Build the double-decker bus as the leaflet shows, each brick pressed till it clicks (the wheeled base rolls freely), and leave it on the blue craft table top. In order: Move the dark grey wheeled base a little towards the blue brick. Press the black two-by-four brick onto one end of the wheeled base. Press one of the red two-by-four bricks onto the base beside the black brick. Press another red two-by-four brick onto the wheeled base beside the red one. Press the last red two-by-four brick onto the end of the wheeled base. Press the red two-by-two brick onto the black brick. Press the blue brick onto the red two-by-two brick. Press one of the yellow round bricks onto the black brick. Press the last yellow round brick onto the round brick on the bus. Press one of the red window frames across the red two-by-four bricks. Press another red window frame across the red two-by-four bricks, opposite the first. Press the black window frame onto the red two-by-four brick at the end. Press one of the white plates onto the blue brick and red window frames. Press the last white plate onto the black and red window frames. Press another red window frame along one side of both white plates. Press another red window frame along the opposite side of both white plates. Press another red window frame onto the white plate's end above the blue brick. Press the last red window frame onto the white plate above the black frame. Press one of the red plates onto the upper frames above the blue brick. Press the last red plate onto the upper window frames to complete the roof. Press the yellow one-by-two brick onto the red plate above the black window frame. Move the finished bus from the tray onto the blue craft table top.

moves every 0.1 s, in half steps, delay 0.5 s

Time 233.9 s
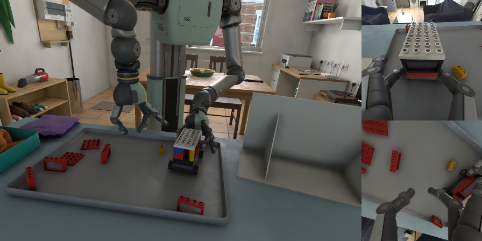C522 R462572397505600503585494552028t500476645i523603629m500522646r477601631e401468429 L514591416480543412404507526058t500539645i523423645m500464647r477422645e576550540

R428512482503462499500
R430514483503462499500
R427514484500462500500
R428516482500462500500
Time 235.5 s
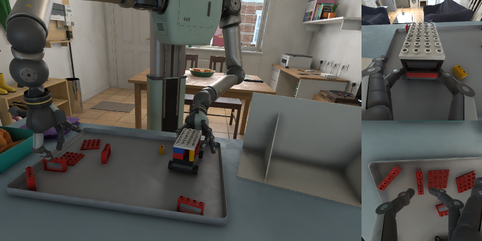C522 R412585384501599512508488599029t500476645i523603629m500522646r477601631e396471434 L514591416480543412404507526058t500539645i523423645m500464647r477422645e576550540

R494532503500504500500
R496534503
R498530504
R501522503
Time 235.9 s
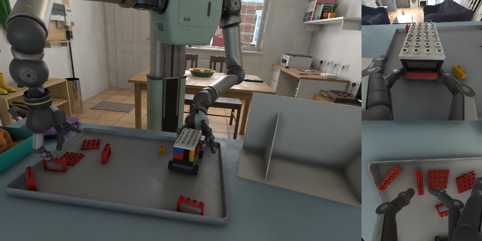C522 R412587384501599513508487599029t500476645i523603629m500522646r477601631e397471434 L514591416480543412404508526058t500539645i523423645m500464647r477422645e576550540

R501514503
R499506502
hold
R501498503
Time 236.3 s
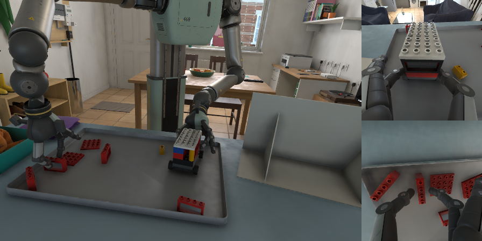C522 R411594384501599513510487599029t500476645i523603629m500522646r477601631e399473432 L514591416480543412404507526058t500539645i523423645m500464647r477422645e576550540

Rt500501500m500499500r500502498
Rt500504500m500496500
hold
Rt500504500m500496500
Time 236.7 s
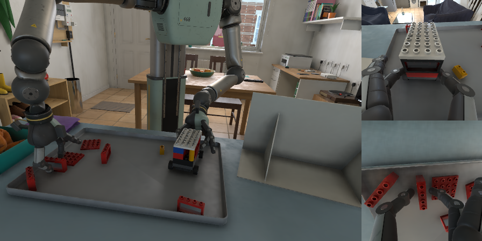C522 R411596384501599513509487599029t500476645i523603629m500522646r477601631e400474431 L514591416480543412404507526058t500539645i523423645m500464647r477422645e576550540

Rt500504500m500496500
Rt500504500m500496500
Rt500504500m500496500
Rt500504500m500496500
Rt500504500m500495500
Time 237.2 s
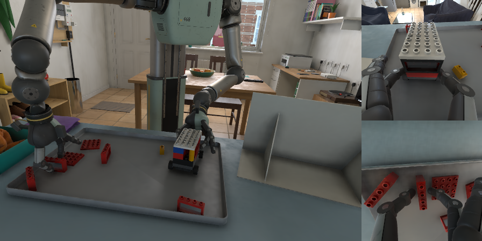C522 R411596384501599512509487599022t500479645i523603629m500519646r477600631e400474431 L514591416480543412404507526058t500539645i523423645m500464647r477422645e576550540

Rt500504500
Rt500504500m500495500
Rt500504500m500495500
Rt500504500m500495500
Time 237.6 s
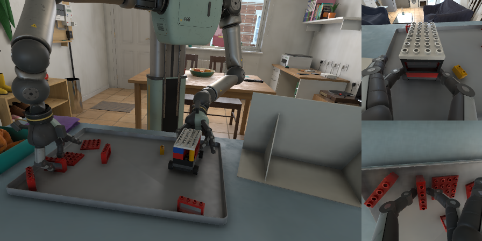C522 R411596384501599512509487599014t500483645i523603629m500515646r477600631e400474431 L514591416480543412404507526058t500539645i523423645m500464647r477422645e576550540

Rt500504500m500495500
R501496503t500504500m500496500
R507490504t500501500m500498499
R513480505500502500500t500504498i500498502m500492496r500501499
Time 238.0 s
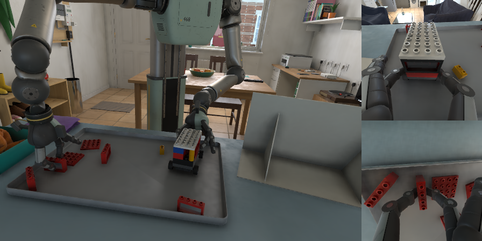C522 R411596384501599512509487599004t500487645i523603629m500509647r477600631e400474431 L514591416480543412404507526058t500539645i523423645m500464647r477422645e576550540

R528470508500508500500t500509496i500494505m500485492r500498502
R543462509500516500500t500512494m500481490r500495504
R557460512500526500500i500494505m500483491r500493505
R563462513500532500500i500494505m500482491r500493505
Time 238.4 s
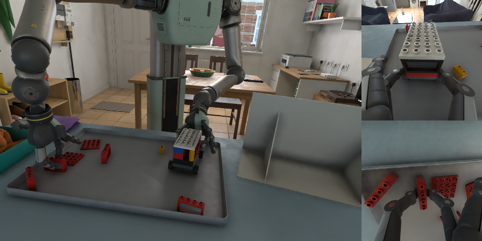C522 R411595384501599513509487599000t500490645i523603629m500507647r477600631e400474431 L514591416480543412404507526058t500539645i523423645m500464647r477422645e576550540

R569466514500536500500i500494505r500493505
R574470514500536500500i500493505r500493504
R574472514500534500500r500493504
R574474514500534500500
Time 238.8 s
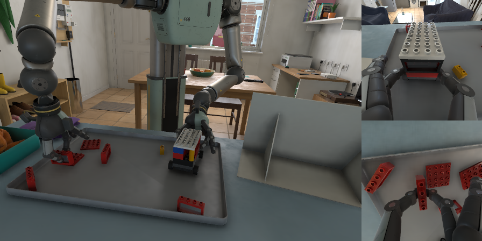C522 R420588385502599512521488597000t500491644i523597634m500505646r477595635e397472433 L514591416480543412404507526058t500539645i523423645m500464647r477422645e576550540

R577476513500536500500i500498501r500494503
R576478515500536500500i500497501r500494503 Lt500482497m500529492
R573478516500536500500
R576478515501536498500i500496502r500496502
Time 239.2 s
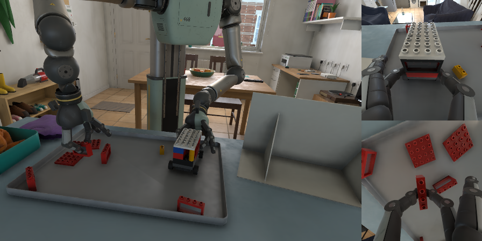C522 R435582388505599511546488588000t500491644i523590639m500505646r477586641e397471433 L514591416480543412404507526058t500539645i523423645m500464647r477422645e576550540

R574478514501534498500i500494503
R574478514501534498500
R574478514500536500500i500495502
R576478515500536500500i500496502
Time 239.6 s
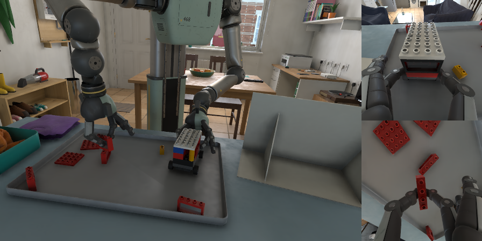C522 R452577390508599509567488573000t500491644i523586641m500505646r477581644e400471430 L514591416480543412404507526058t500539645i523423645m500464647r477422645e576550540

R576478515500536500500
R576478515500536500500
R576478515501536498500
R576478515501536498500
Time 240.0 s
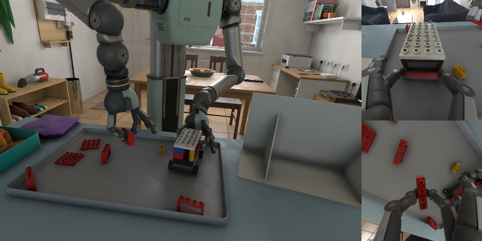C522 R470573393511599507586488550000t500491644i523580644m500505646r477578645e405471426 L514591416480543412404507526058t500539645i523423645m500464647r477422645e576550540

R576480515500534500500e552496471
R576482515500534500500e557492469
R577484516498536499500
R574490514500536500500
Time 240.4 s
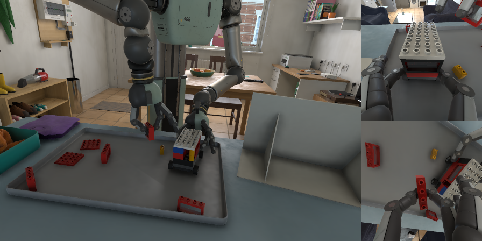C522 R486568396512599504596487525000t500491644i523578645m500505646r477578645e413471421 L514591416480543412404507526058t500539645i523423645m500464647r477422645e576550540

R569496514500536500500
R561502512500534500500
R546508511498528499500
R529512509499520497500
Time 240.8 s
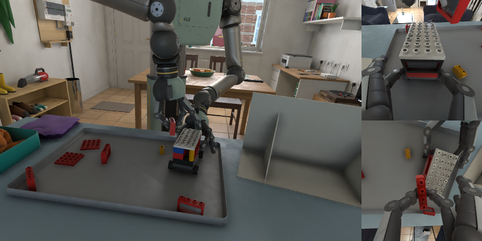C522 R501565398513599501599487503000t500491644i523578645m500505646r477578645e424470415 L514591416480543412404507526058t500539645i523423645m500464647r477422645e576551540

R513508505
R504502502500502500500
hold
R501500503
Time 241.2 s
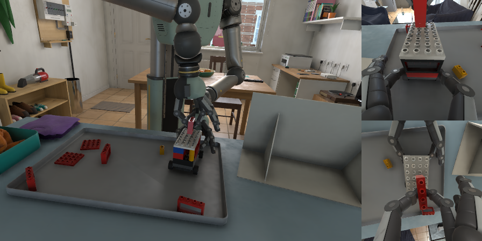C522 R514566401512599498597488479000t500491644i523578645m500505646r477578645e436472411 L514591416480543412404507526058t500539645i523423645m500464647r477422645e576551540

hold
hold
hold
R500502500510500498500
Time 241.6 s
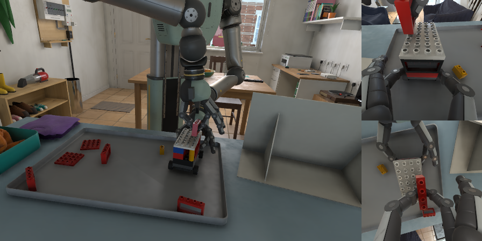C522 R515567401513599497596487475000t500491644i523578645m500505646r477578645e437473411 L514591416480543412404507526058t500539645i523423645m500464647r477422645e576551540

R501506498519500494500
R502508496523500492500
R501508498522500493500
R502508501514500496500
R502508501
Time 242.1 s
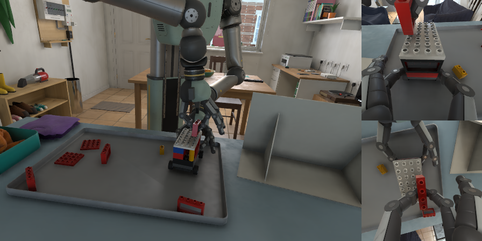C522 R516568401513599500596487475000t500491644i523578645m500505646r477578645e437473411 L514591416480543412404507526058t500539645i523423645m500464647r477422645e576551540

R501506503
hold
R500500504
R502500505
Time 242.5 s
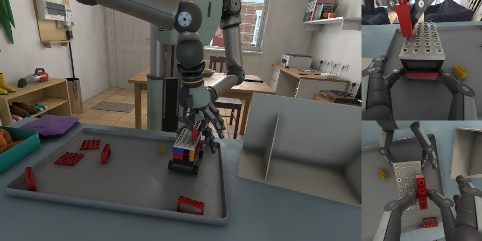C522 R516570400518597514595487473000t500491644i523578645m500505646r477578645e437475411 L514591416480543412404507526058t500539645i523423645m500464647r477422645e576551540

R500500504
R496500503
R498500499
R501500498
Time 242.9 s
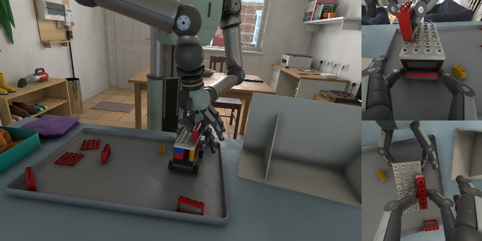C522 R516571400518597514595486473000t500491644i523578645m500505646r477578645e437476411 L514591416480543412404507526058t500539645i523423645m500464647r477422645e576551540

R503500499
R505500503
R503500504
R502500505
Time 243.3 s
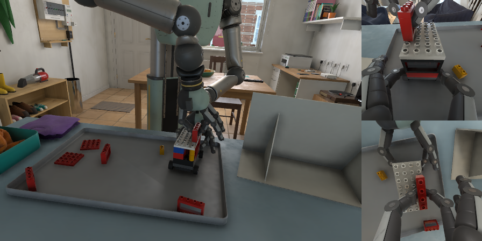C522 R516571400518597514595486473000t500491644i523578645m500505646r477578645e437476411 L514591416480543412404507526058t500539645i523423645m500464647r477422645e576551540

R500502504
R501506503
R501510503
R501514503
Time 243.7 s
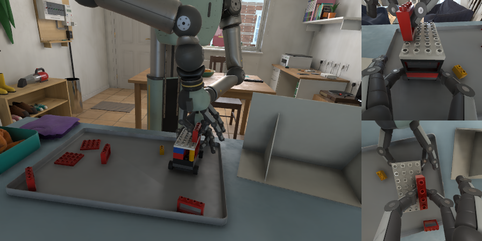C522 R516571400518597514595487473000t500491644i523578645m500505646r477578645e437476411 L514591416480543412404507526058t500539645i523423645m500464647r477422645e576551540

R501516503
R501516503
R501518503
R501520503
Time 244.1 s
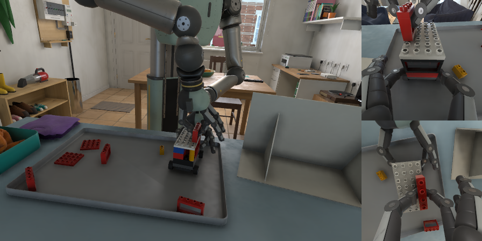C522 R516572400518597514595486473000t500491644i523578645m500505646r477578645e437476411 L514591416480543412404507526058t500539645i523423645m500464647r477422645e576551540

hold
hold
R502512501
R502506501
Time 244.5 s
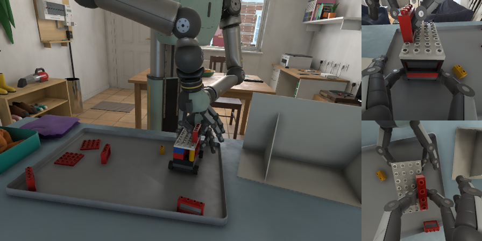C522 R516573400518597514595486473000t500491643i523578645m500505646r477578645e437477411 L514591416480543412404507526058t500539645i523423645m500464647r477422645e576551540

R501502503500500500500
R501500503
hold
hold
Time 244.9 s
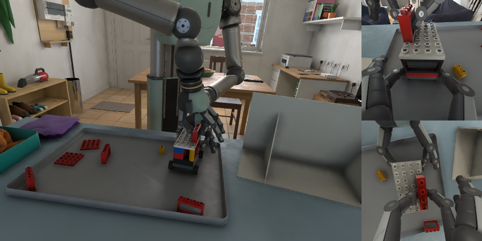C522 R516573400518597514595487472000t500492643i523578645m500505646r477578645e437477411 L514591416480543412404507526058t500539645i523423645m500464647r477422645e576551540

R501496503t500506498m500491496
R501492503t500501500m500499500
R501488503t500499500m500501500
R503486504t500501499m500499499
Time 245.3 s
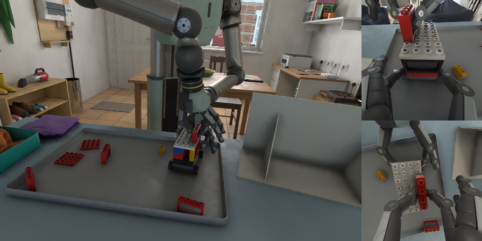C522 R516573400517597514595487472000t500491643i523578645m500505646r477578645e437477411 L514591416480543412404507526058t500539645i523423645m500464647r477422645e576551540

R503488504t500501499m500499499
R501492503t500501499m500499499
Rt500498499m500503500
Rt500493499i500509495m500511499r500509495
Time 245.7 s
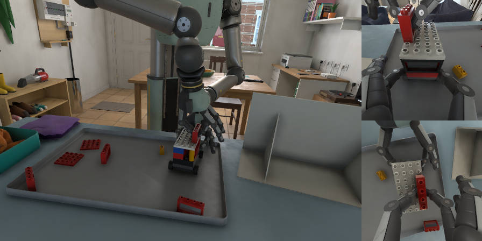C522 R516571400518597514595487472000t500489644i523578645m500507647r477578645e437476411 L514591416480543412404507526058t500539645i523423645m500464647r477422645e576551540

Rt500488499i500514492m500515499r500514492
Rt500488500i500517490m500514499r500519488
Rt500493500i500513491m500506500r500515490
Rt500499501i500511492m500500501r500511492
